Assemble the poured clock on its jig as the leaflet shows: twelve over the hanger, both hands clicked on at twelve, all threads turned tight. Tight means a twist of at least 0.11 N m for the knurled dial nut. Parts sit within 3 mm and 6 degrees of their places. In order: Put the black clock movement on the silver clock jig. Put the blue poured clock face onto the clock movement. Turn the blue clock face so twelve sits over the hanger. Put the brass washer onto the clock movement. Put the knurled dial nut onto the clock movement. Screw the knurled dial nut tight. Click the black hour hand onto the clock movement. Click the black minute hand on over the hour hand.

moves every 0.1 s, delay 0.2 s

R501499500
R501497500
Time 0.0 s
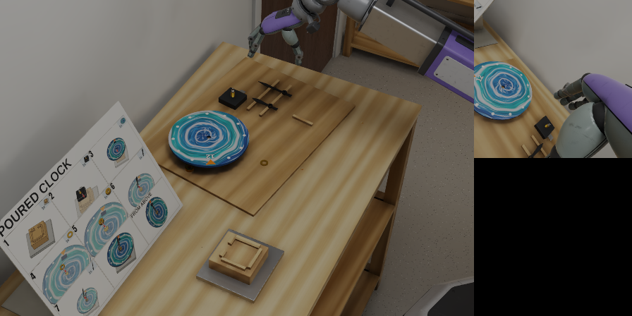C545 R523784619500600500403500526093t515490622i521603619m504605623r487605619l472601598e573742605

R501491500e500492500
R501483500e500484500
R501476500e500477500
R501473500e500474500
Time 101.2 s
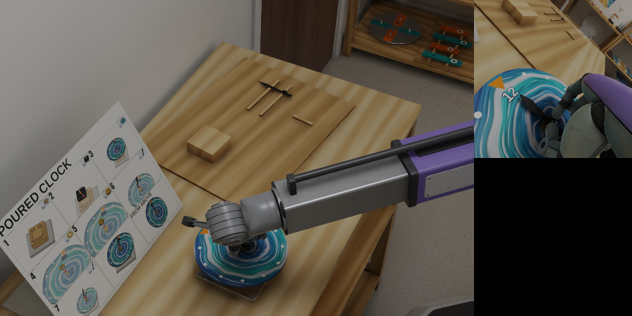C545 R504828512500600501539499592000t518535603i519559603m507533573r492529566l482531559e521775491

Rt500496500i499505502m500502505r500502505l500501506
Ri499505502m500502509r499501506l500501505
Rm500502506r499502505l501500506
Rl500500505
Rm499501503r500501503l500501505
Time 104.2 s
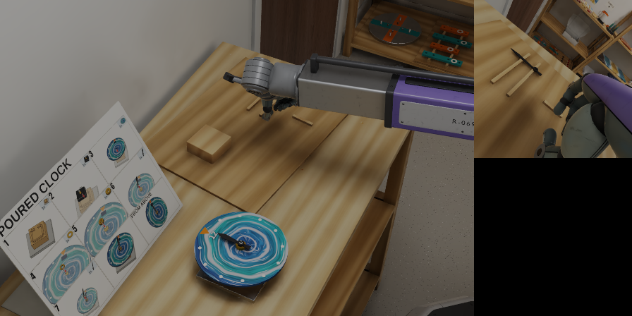C545 R526823616501600502553498585007t518529603i518567605m506536586r491532578l482532570e537771578

R513501563
R512508555501502500500
R510517543
R507526529
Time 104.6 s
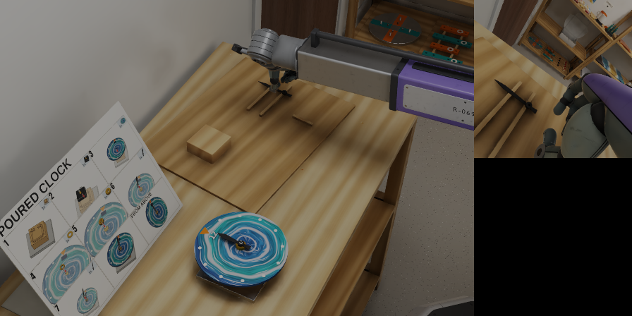C545 R531824643502600502556497583007t518529603i518567605m506536586r491532578l482532570e539771601

R504532519
R502528510
R501519505501501500500
R501509502
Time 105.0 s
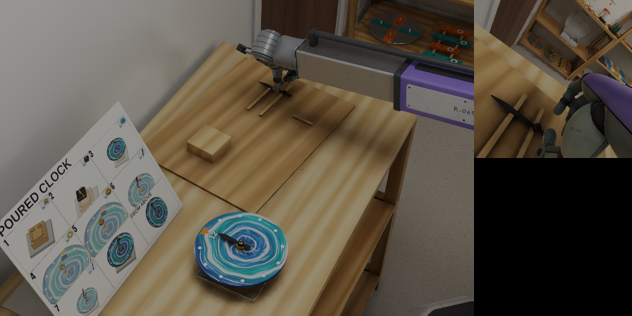C545 R534835654502600502557497582007t518529603i518567605m506536586r491532578l482532570e540780614

hold
hold
hold
hold
hold
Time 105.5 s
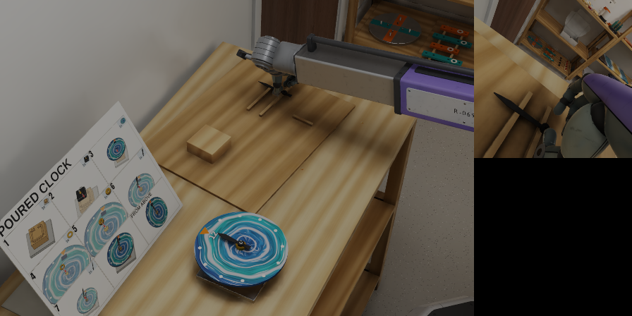C545 R534839655502600503558497582007t518529603i518567605m506536586r491532578l482532570e540785615

R501499499
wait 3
R501504499
R501509499
R500511500
R500509500
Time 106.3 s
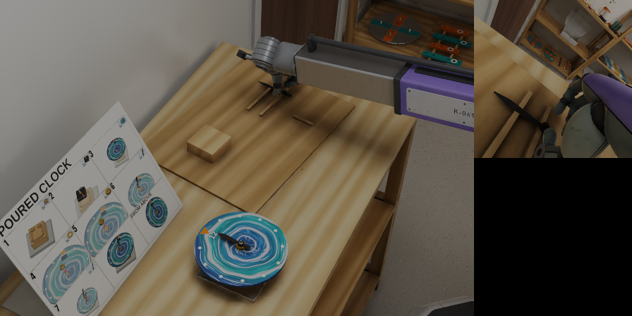C545 R534840655502600503558497582007t518529603i518567605m506536586r491532578l482532570e540785615

R501505500
R501501500
hold
Rt500501501i500498500
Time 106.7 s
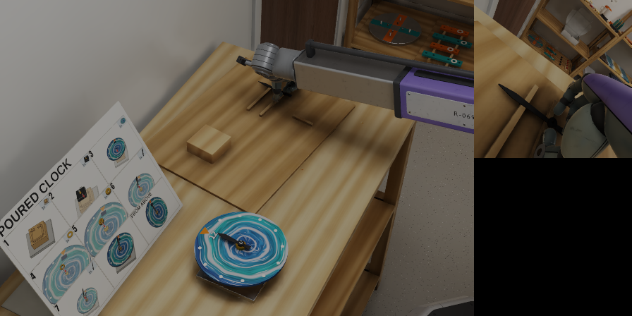C545 R534844655502600503558496582007t518529603i518567605m506536586r491532578l482532570e540789615

Rt499505501i500495500
hold
Rt500504500i501495499
Ri501495499
Rt501502500i501495499
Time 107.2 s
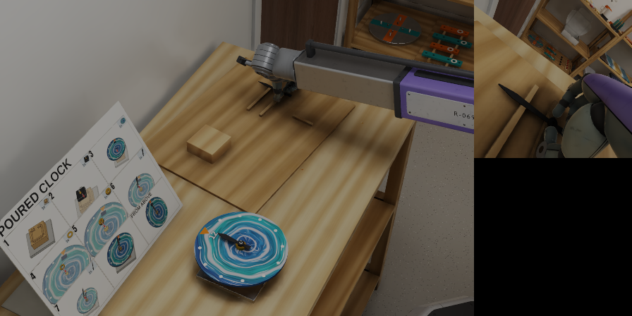C545 R534844655502600503558497582001t517533604i518562605m506536586r491532578l482532570e540789615

Rt500502500i500495499
Rt500503500i501495499
Rt500500499i500499499
Rt500503497i501497497m500499498r500499497l501500498
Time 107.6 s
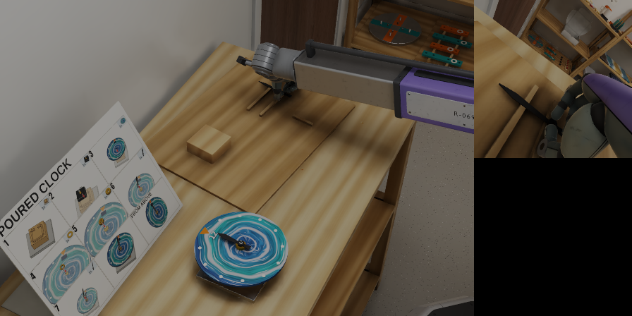C545 R534844655502600503558497582000t518535605i519557604m506536586r491532578l482532570e540789615

R501499500t500504497i500496497m500498496r500499496l501499496
R501494500t500506497i501494497
R501489500t500504498i501494497m500498496r500499496l502499496
R500486500t500502499i501496498m500498496r500499496l501499496
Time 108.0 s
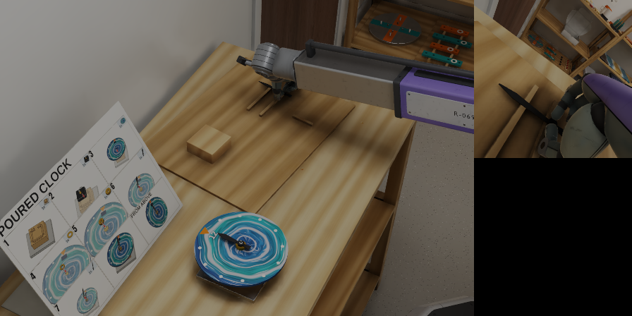C545 R534843655502600503558497582000t518535604i519558604m506535584r492531576l482532568e540789615

R500487500t500502498m500499496r500499496
R501492499m500499496r500499496l500500498
Rr500499496l500501499
R501499500
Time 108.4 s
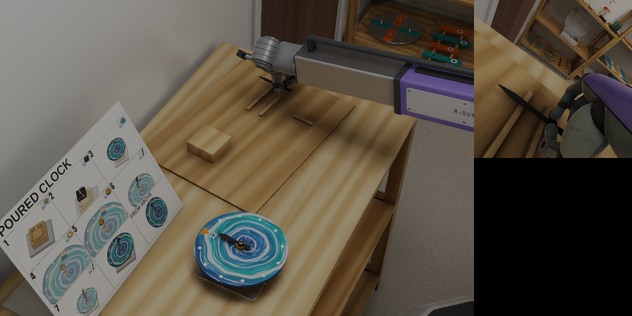C545 R534838655502600503558497582000t518536605i519557604m506533579r492530572l483530563e540785615

hold
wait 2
R500492498
R500482495
R499468489
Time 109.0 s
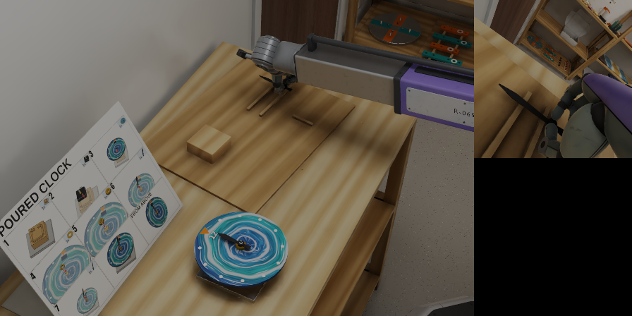C545 R534838655502600503558497582000t518536605i519558604m506533578r492529570l483531562e540784615

R497459480500499500500
R492465463i501495497m500501499r500501498
R489479447500499500500t500503498m500500498l501500500
R487490438500498501500t500503497i501494496m500500497r500500497l501500498
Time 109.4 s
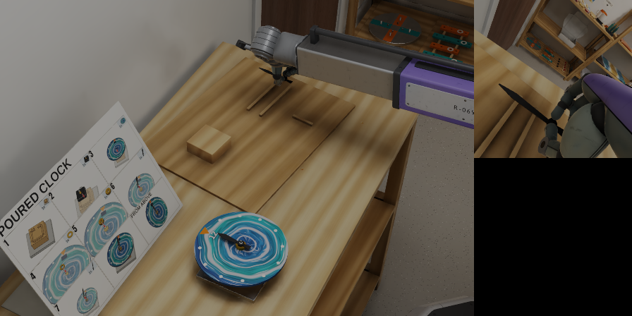C545 R533826650502600503557497582000t518536605i519558604m506533578r492529570l483531562e540774610

R487497434t500504497i501493496m500499496r500499496l501500497
R487499435499498500500t500505497m500499496
R486500434499498500500t499506496i501492495m500500496r500500496l501500498
R486500434
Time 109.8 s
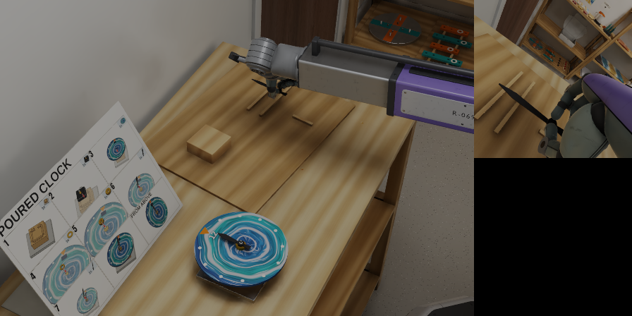C545 R528821626501600503555497583000t518536605i519557604m506533575r492529568l483531560e538769588

R487500433499498501500r500500497
R487500434m500500499l500500499
R486500434499498500500
R486501435499498500500
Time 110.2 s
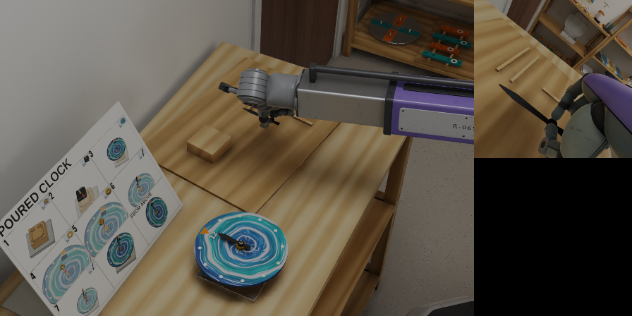C545 R522821598500600503553497585000t518536605i519557604m507533571r492529565l483531557e535769565

R487501435
R487500435499498501500
R486500435
R486500434499498500500
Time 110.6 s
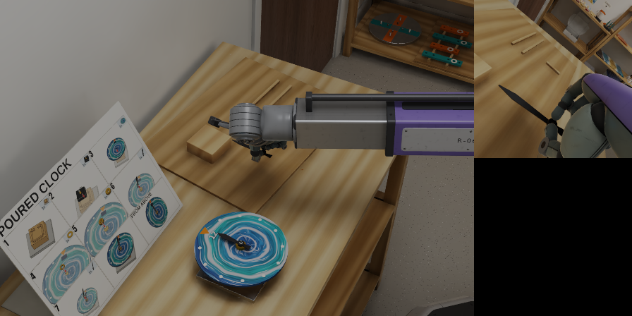C545 R516821570500600504551497586000t518536605i519557604m507533570r493529564l483531556e531769541

R486500434499498500500
R487500435499498501500
R487500435
R488501440498499500500
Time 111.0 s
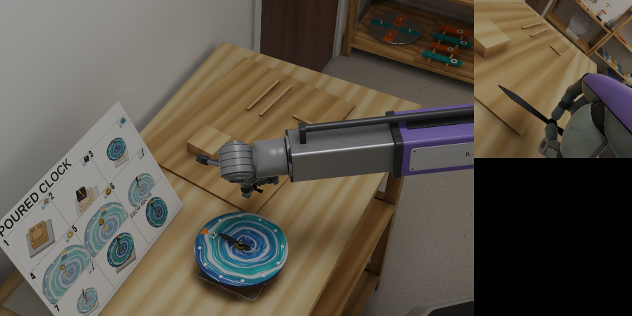C545 R511821543499600504549497587000t518536605i519557604m507533570r493529564l483531556e526769517

R489504449498498500500
R493507464
R497510480
R499507493
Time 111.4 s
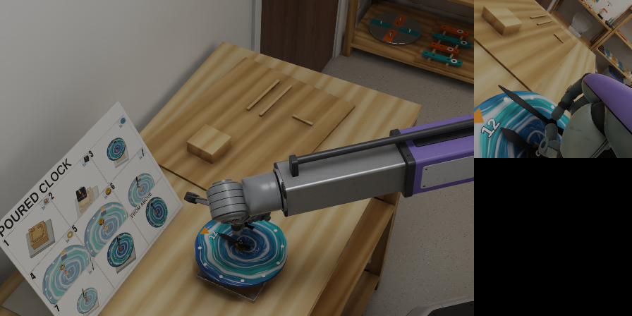C545 R506821517499600503547498589000t518536605i519557604m507533570r493529564l483531556e521769496

Rt500504496i501495497
Rt500502497i501496498m500500501r499501500l501500502
Rm500500503r499501501l501500504
Rm500500504r499501502
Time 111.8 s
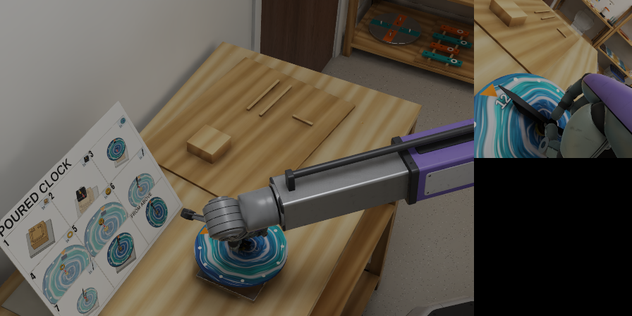C545 R505824512499600502546499589000t518536605i519557604m507533570r493529564l483531556e520772491

Rm500501504r500500502l501500504
R501499501
R501499502
hold
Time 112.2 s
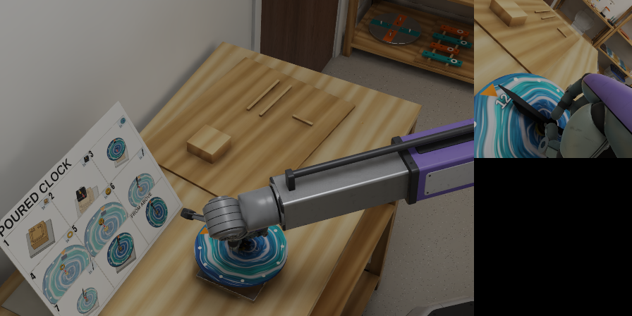C545 R505824512498600502546499589000t518536604i519558604m507533574r492529567l483531559e520772491

hold
Rm500500501r499500500l500500502
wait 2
R501500501
hold
R500500500
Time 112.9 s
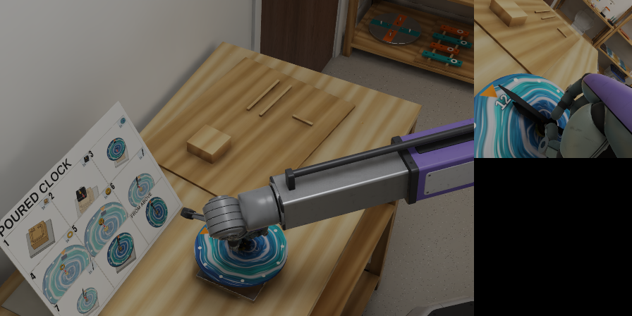C545 R505824512498600502546499589000t518536604i519558604m507533576r492529569l482531561e520772492

R500500500
R501501501
R502502501
R501502501
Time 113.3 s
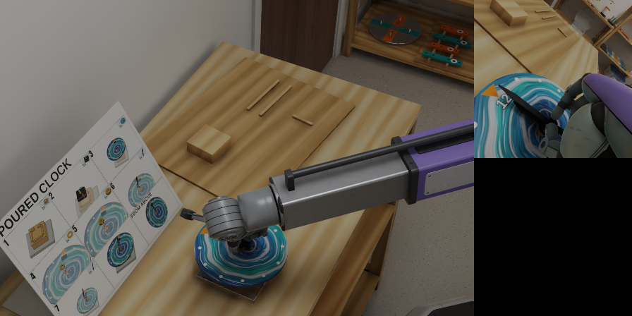C545 R504825512498600502546499589000t518536604i519558604m507533576r492529569l482531561e520772491

R501501500t500501499i501495497
hold
hold
hold
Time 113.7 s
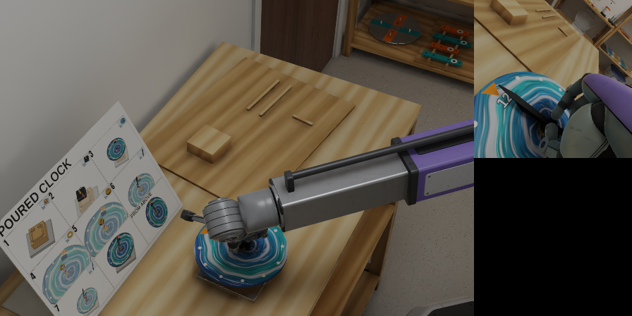C545 R504826512498600502546499589000t518536604i519558604m507533576r492529569l482531561e520773491

R501504501
R501509501
R501508501
R501507501500500500500t499502499
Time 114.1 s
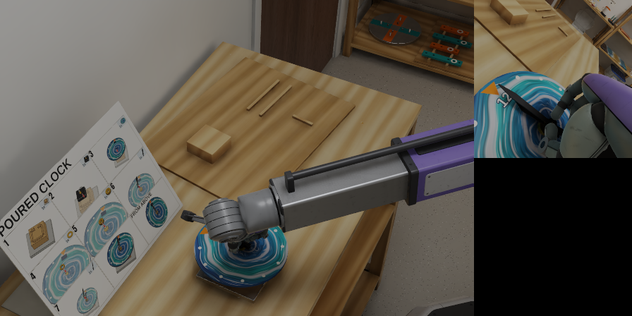C545 R505827512498600502546499589000t518536604i520557604m507533576r492529569l482531561e520774491

Rt499504498i500494498m500500499r500500497l501500500
Rm500499497l501500498
Rt500505497i501493497m500499496r500500496l501500497
R501503500m500499496r500500496
R501499500
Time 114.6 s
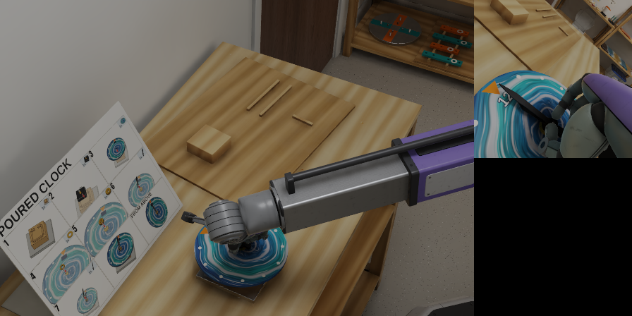C545 R505827512498600502546499589000t518536604i519558603m507533575r492529568l483531560e520774491

R501497501t500503499i500496499m500500499r500500499
R501497501t500499500i500500499m500500502r500500502l500500501
Ri500501499
Rt500498500r500500501
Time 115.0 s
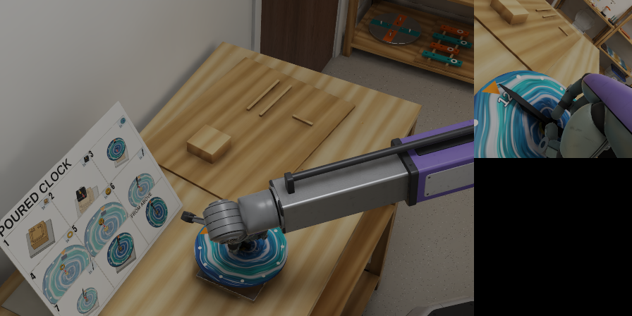C545 R505827512498600502546499589000t518536604i519558604m507532571r492529565l483531558e520774491

Rt500498500i500503501m500501502r500500501l500500502
Rt500495501i499506502m500501503r499501504l500500505
Ri499506502m500500507r499501506l500500504
Rt500497499m500502509r499501506l500501508
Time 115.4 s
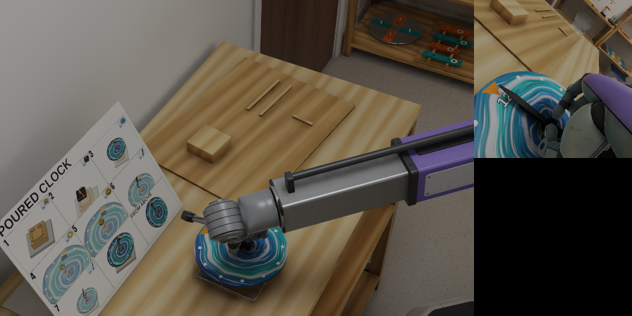C545 R505827512498600502546499589000t518534604i519559603m507532574r492529567l482531559e520774491

Rr500502505
Rm500503506r500501503l500501506
Rr500501503
Rm499501503
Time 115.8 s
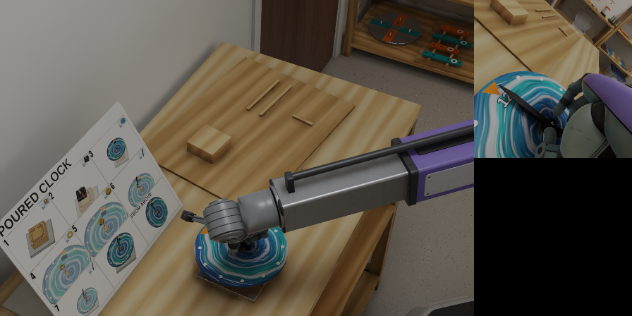C545 R505827512498600502546499589004t518530604i518565605m507534582r491530574l482531566e520774491

Rl500501502
hold
Ri500501500m500501501
R501494501t499499500
R501487501
R505474502500497500500t499496500i499504500
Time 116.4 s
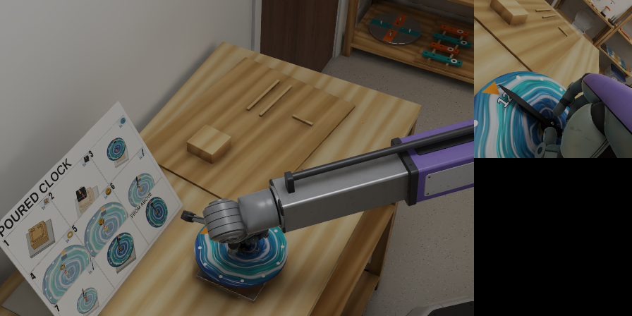C545 R505827512498600502546499589005t518530603i518565605m506536586r491531578l482532570e520774491

R512460504499491500500t500493501i499507500
R518451505499487499500t499491502i498510500
R521449506499485499500t499490503i498511500
R518458506499486499500t498489506i498511506
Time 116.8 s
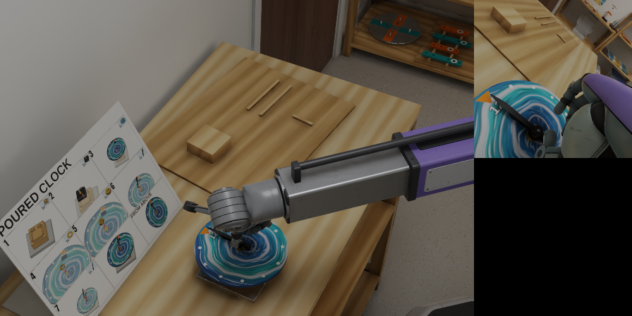C545 R506816513498600501541499591011t517526604i518569605m506537587r491531578l482532570e524765492

R513472504500490499500t498488510i498511511
R507485502t499489512i499511514
R503494501500498500500t499490511i500510511
Rt501491507i501510505
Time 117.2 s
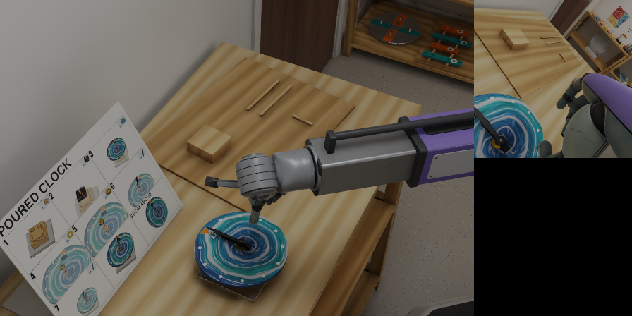C545 R514799515500600500523500597031t515514610i515583611m506537587r491531578l482532570e535750494

R501500501500500500500t503489504i501509500
Rt503488502i501509498
Rt499489501i500508498
Rt499493500
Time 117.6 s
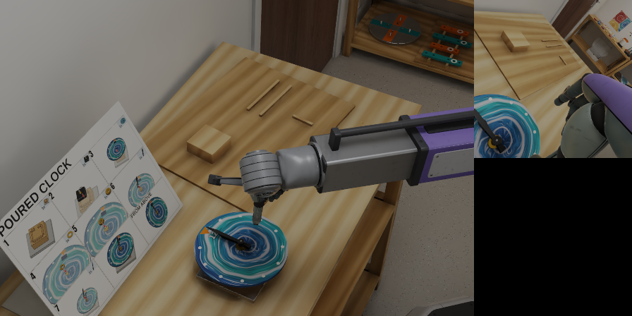C545 R514798515500600500521500598050t516501621i515596621m506537587r491531578l482532570e536749494

Rt498497499
hold
Rt499499500
hold
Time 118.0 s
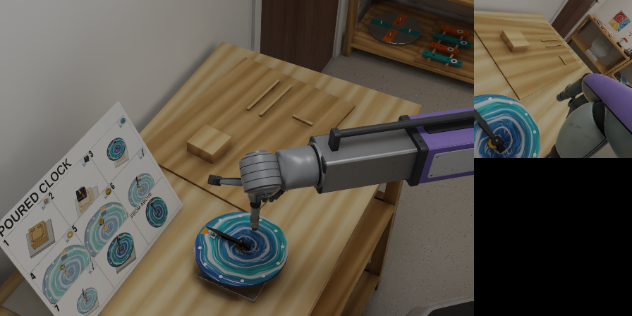C545 R514798515500600500521500598064t516491622i516603619m506537587r491531578l482532570e536749494

hold
hold
hold
hold
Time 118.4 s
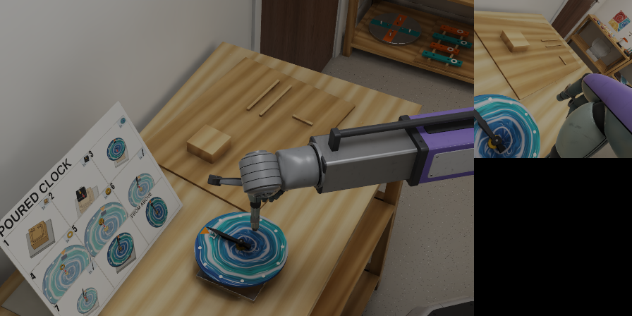C545 R514798515500600500521500598065t515490622i516603618m506537587r491531578l482532570e536749494

hold
hold
hold
hold
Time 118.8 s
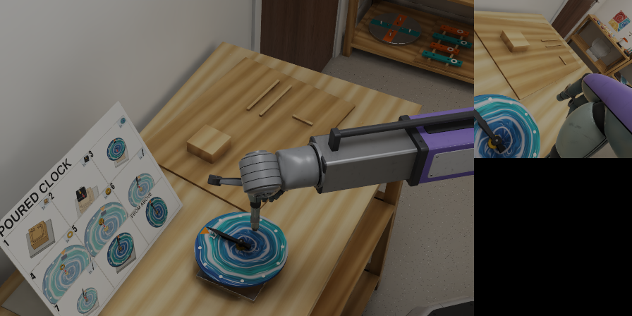C545 R514798515500600500521500598065t515489622i516603618m506537587r491531578l482532570e536749494

done
